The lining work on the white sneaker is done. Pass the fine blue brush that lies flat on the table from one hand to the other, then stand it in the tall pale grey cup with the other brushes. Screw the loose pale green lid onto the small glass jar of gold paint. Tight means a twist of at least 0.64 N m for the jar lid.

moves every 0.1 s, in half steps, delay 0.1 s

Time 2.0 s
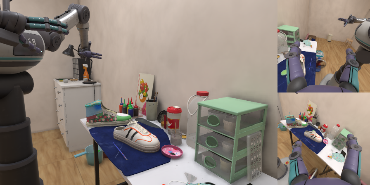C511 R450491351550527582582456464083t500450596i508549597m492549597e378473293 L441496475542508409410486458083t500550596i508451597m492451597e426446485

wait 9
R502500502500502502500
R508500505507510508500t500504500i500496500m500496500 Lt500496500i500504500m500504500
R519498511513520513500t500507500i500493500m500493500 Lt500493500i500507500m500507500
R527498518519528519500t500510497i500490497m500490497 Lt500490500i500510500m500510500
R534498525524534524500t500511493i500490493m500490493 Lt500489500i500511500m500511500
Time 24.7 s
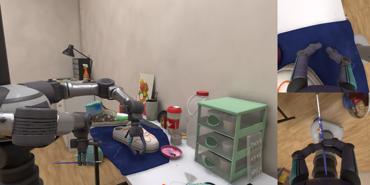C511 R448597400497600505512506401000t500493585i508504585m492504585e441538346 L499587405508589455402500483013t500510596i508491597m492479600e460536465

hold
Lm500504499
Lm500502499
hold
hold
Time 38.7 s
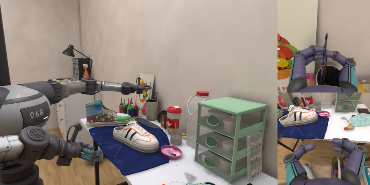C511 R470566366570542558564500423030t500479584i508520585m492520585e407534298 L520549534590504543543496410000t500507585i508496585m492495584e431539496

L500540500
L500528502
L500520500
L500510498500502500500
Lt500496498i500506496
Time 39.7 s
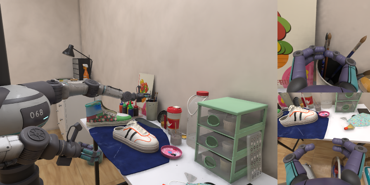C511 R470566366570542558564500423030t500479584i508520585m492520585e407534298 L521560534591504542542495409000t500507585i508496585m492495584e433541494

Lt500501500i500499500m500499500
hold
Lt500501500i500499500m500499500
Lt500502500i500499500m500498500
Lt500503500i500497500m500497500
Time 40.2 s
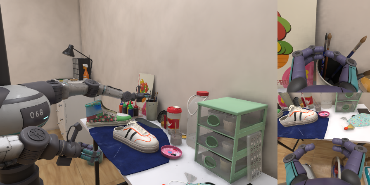C511 R470566366570542558564500423030t500479584i508520585m492520585e407534298 L521560534591504542542495409002t500508585i508495585m492495585e433541494

Lt500506500i500493500m500494500
Lt500509500i500490500m500491500
Lt500510500i500488500m500489500
Lt500511499i500487500m500488500
Lt500511500i500487500m500487500
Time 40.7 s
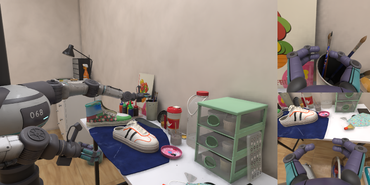C511 R470566366570542558564500423030t500479584i508520585m492520585e407534298 L521560534591504542542495409019t500517585i508486585m492486585e433541494

Lt500512501i500488501m500488502
Lt500512505i500488504m500487504
Lt500512508i500488507m500487507
Li500491506m500491506
Lt500504503m500495504
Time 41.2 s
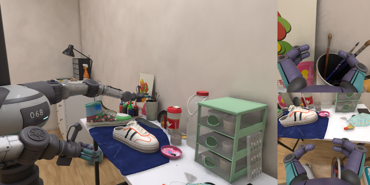C511 R470566366570542558564500423030t500479584i508520585m492520585e407534298 L521560534591504542542495409054t500534589i508468589m492468589e433541494

Lt500501501
hold
hold
L498500500
L486496495
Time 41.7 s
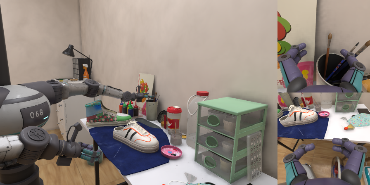C511 R470566366570542558564500423030t500479584i508520585m492520585e407534298 L521560534591504542542495409064t500538592i508463592m492463593e433541494

L469492488498500502500
L450488480498500504500
L440488470498502506500
Re498500500 L446492454497504512500e433478521
L465500434496508520500
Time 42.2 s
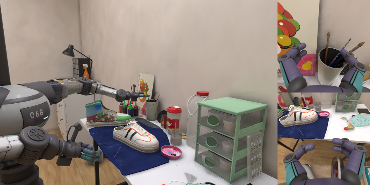C511 R470566366570542558564500423030t500479584i508520585m492520585e407534298 L511558530591506542542495409063t500538592i508463592m492463593e421539499

L494514418494510527500
L521526410494512531500
L537530409492512533500
L541532409492512533500
L540544415492512533500
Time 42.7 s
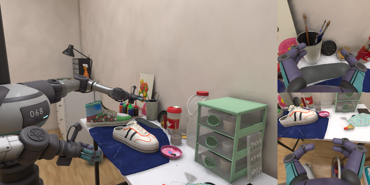C511 R470566366570542558564500423030t500479584i508520585m492520585e407534298 L512563509590530533535499406063t500538592i508463592m492463593e420536500

L538556425492510531500
L534558443494508525500e550526474
L525552460495506516500e540528477
L514534479499504510500
L505512492
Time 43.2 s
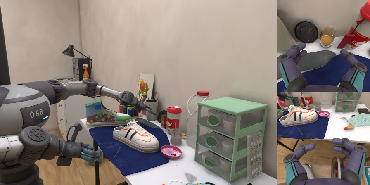C511 R470566366570542558564500423030t500479584i508520585m492520585e407534298 L521577491582553523527500404063t500538592i508463592m492463593e433542494

hold
hold
hold
hold
Lt500501500
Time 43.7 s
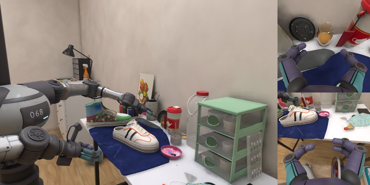C511 R470566366570542558564500423030t500479584i508520585m492520585e407534298 L522578490581554522526501403063t500538592i508463592m492463593e435542493

Lt500503502i500497502m500497502
Lt500507504i500493504m500493504
Lt500508504i500492505m500490504
Lt500509502i500493503m500491502
Li500495501
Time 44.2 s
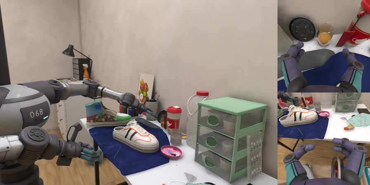C511 R470566366570542558564500423030t500479584i508520585m492520585e407534298 L522578490581554522526501403077t500544596i508456596m492456596e434542493

Li500497500
hold
hold
Rt500500501i500501500m500501501
Rt500495507i500506506m500506506
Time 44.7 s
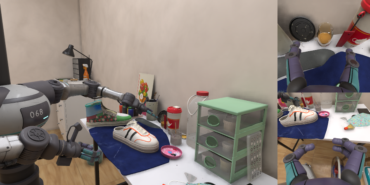C511 R470566366570542558564500423030t500479584i508520585m492520585e407534298 L522578490581554522526501403083t500550596i508451597m492450596e434542493

Rt500487511i500516511m500516511
Rt500479512i500523511m500522511
Rt500479507i500523506m500523506
Rt500484502
Rt500491499
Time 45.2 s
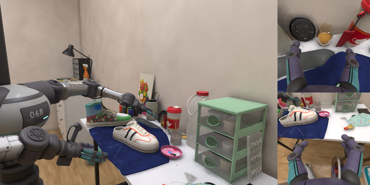C511 R470566366570542558564500423072t500459597i508542597m492542597e407534298 L522578490581554522526501403083t500550596i508451597m492450596e434542493

Ri500502500
hold
L504504502t500497500i500503500m500504500
L518512503t500494500i500506500m500507500
L533520506t500491500i500509500m500507500
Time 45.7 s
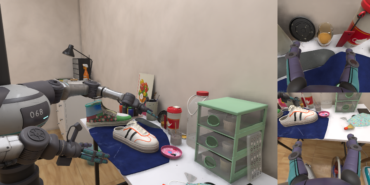C511 R470566366570542558564500423083t500451596i508549597m492549597e407534298 L522578490581554522526501403083t500549596i508451597m492451597e435542493

L545528507t500496500i500504500m500505500
L549532508t500497500i500504500m500505500
L547530510t500498500i500503500
L541526511
L533522508t500497500i500501500m500502500
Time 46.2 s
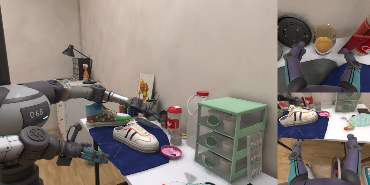C511 R470566366570542558564500423083t500450596i508549597m492549597e407534298 L533586492581554522526501403070t500542596i508460597m492461597e445547485

L523514506t500489501i500509501m500510501
L512506503t500479500i500517500m500518500
Lt500477498i500519499m500519499
Lt500507499i500494499m500493500
Lt500513498i500489499m500488499
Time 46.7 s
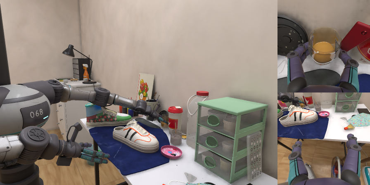C511 R470566366570542558564500423083t500450596i508549597m492549597e407534298 L539589493581554522526501403045t500528597i508471597m492472597e451550478

Lt500514498i500488499m500487499
Lt500507499i500494499m500494499
Li500499500m500499500
Rt500503500i500497500m500497500 Lt500492500i500503500m500504500
Rt500505500i500495500m500495500 Lt500491500i500505500m500505500
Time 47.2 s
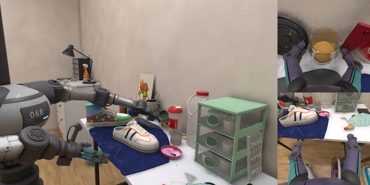C511 R470566366570542558564500423083t500450596i508549597m492549597e407534298 L538589493581554522526501403069t500540596i508460597m492460597e451550478

Rt500505500m500495500 Lt500494500i500505500m500505500
Rt500504500i500496500m500495500 Lt500499500i500505500m500505500
Rt500504500i500496500m500496500 Li500505500m500505500
Rt500502500i500500499m500499500 Li500505500m500505500
Rt500507501i500495501m500494501 Lt500498500i500505500m500505500
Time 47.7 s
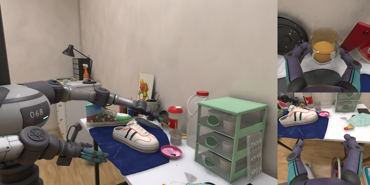C511 R470566366570542558564500423074t500457596i508543597m492542597e407534298 L538589493581554522526501403055t500534596i508467597m492467597e451550478

Rt500499500i500499500m500499500 Lt500497500i500505500m500505500
Rt500502500i500497500m500497500 Lt500496500i500505500m500505500
Rt500510501i500491501m500492501 Lt500496500i500505500m500505500
Rt500500499i500500499m500501499 Li500505500m500505500
Lt500495500
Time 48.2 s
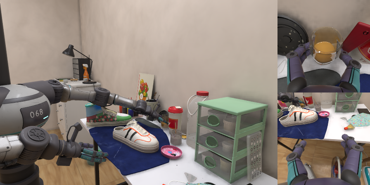C511 R470566366570542558564500423065t500461597i508538597m492538597e407534298 L538589493581554522526501403047t500531596i508472597m492473597e451550478

Rm500505499 Lt500486499i500510499m500510499
Lt500478496i500516497m500516497
Lt500478496i500516497
Ri500501500 Lt500477494i500518496m500518496
Li500519496
Lm500519496
hold
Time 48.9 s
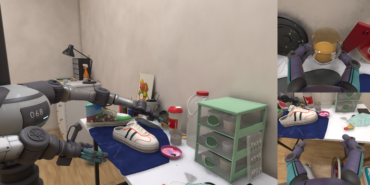C511 R470566366570542558564500423070t500459596i508540597m492540597e407534298 L539589493581554522526501403044t500529596i508474597m492474597e451550478

hold
L496492500
L488478497498500500500
L477460494
L467444490
L461432485500502500500
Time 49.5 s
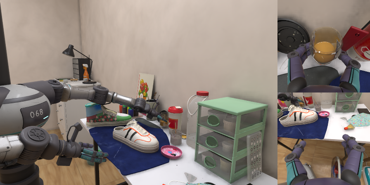C511 R470566366570542558564500423070t500459596i508540597m492540597e407534298 L536585493581555522526500403044t500529596i508474597m492474597e448547482

L456430471500506500500
R500502502 L452432455500512500500
R500506506502498498500 L451436442500516500500
R503510512504498496500 L451440430500518500500
R503516516506498494500 L450444424500520500500
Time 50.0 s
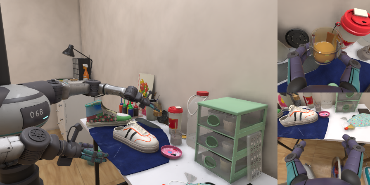C511 R470567366569541559565500424070t500459596i508540597m492540597e407535298 L525567483582555516519500402044t500529596i508474597m492474597e436540493

R504520520506498494500 L452452419500522500500
R504520522506498494500 L453464413500522500500
R506520522508498493500 L457474409500522500500
R506520522507498491500 L459486405500522500500
R504520522505498492500 L461496403500522500500
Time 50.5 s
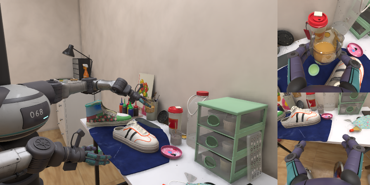C511 R471571372570534562566501425070t500459596i508540597m492540597e410545300 L512556461584555500499500400044t500529596i508474597m492474597e433537495

R504520522506498494500 L463500403500520500500
R506520522508496493500e505522508 L463498403500520500500e536514475
R506520522507496491500e501544516 L463498403500522500500e540516471
R504520522505498492500e495556518 L463504403498522500500
R504520520506498494500 L461512405500520500500
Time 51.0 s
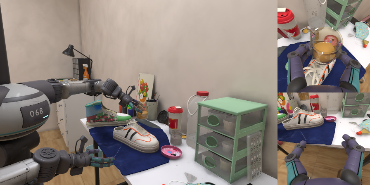C511 R472577378571525566568500427070t500459596i508540597m492540597e411556304 L503556434582555483480501402044t500529596i508474597m492474597e441539489

R506518520506498494500 L461528411500520500500
R506520522508498493500 L464550423500518500500
R504520522507498491500 L467568434500514500500
R504520522505496492500 L470582444500512500500
R504518520506496494500 L474584454500512500500e510554469
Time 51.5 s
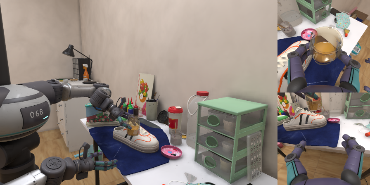C511 R474582383571516569570500428070t500459596i508540597m492540597e410568310 L493566411578555470464501407044t500529596i508474597m492474597e451544479

R503514518506498496500 L479578465500508500500
R503510514504500496500 L486564477498504500500
L493546490
L498532498500502500500
L498524500
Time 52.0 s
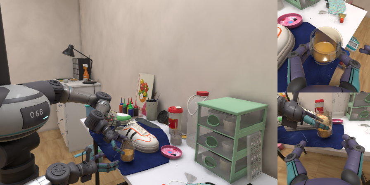C511 R474586387570510570571500429070t500459596i508540597m492540597e409575315 L489585403576554465458500409044t500529596i508474597m492474597e452556473

L500516500
hold
hold
Lt500481497i500516497m500516497
Lt500492499i500507499m500507499
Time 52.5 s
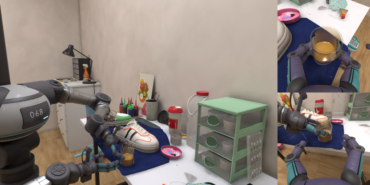C511 R474586387570510570571500429070t500459596i508540597m492540597e409575315 L489589403576554464457500410044t500529596i508474597m492474597e452557473

Lt500501500i500499500m500499500
hold
Li500499500m500499500
Lt500501500i500499500m500499500
Lt500502500i500498500m500498500
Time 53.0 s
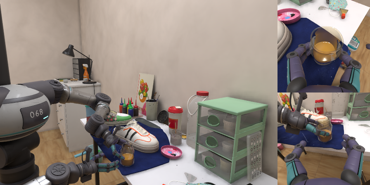C511 R474586387570510570571500429070t500459596i508540597m492540597e409575315 L489589403576554464457500409048t500532596i508472597m492472597e452557473

Lt500505500i500494500m500493500
Lt500508500i500491500m500490500
Lt500506500i500491500
hold
hold
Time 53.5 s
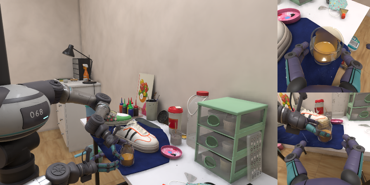C511 R474586387570510570571500429070t500459596i508540597m492540597e409575315 L489589403576554464457500409063t500538596i508465597m492464597e452557473

hold
hold
hold
hold
hold
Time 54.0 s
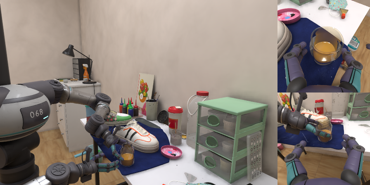C511 R474586387570510570571500429070t500459596i508540597m492540597e409575315 L489589403576554464457500409066t500539596i508462597m492462597e452557473

L496482502
L492460505
L490438507500496502500
L489420509500490504500
L499422516503474510500
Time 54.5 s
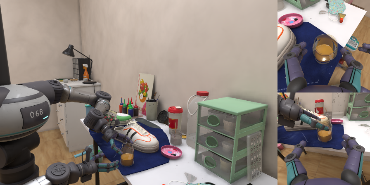C511 R474585387570510570571500429070t500459596i508540597m492540597e409575315 L488581404576555465458500409066t500539596i508462597m492462597e453553474

L512436523504454520500e526472468
L518446525504442524500e529478456
L518450527504440526500e528466450
L516456531500440526500e521452462
L517464535498438524500e514444477
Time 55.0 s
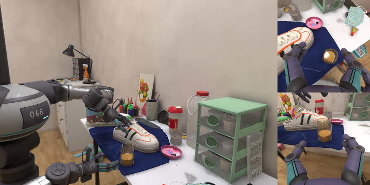C511 R474585387570510570571500429070t500459596i508540597m492540597e409575315 L490564410573568498498498400066t500539596i508462597m492462597e459544466

R505500508e498500502 L517476543492438523500e503444492
R513504515e515506515 L518490549486440521500e497452508
R524506522 L518496553483440519500e491458515
R530506528 L518496551483440519500e489462517
R532506532 L518496551483440519500e489464513
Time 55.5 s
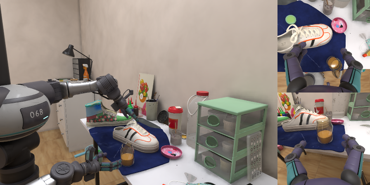C511 R477586390570510570571500429070t500459596i508540597m492540597e411575317 L494559422550583526553495415066t500539596i508462597m492462597e460531465

R532508532 L516496553483440519500e487468515
R532508532 L516496553481440519500e489470511
R530506532 L518496553481440519500e490472507
R528506528 L518498555481440515500e491480509
R522504522 L518500557483438509500e491494513
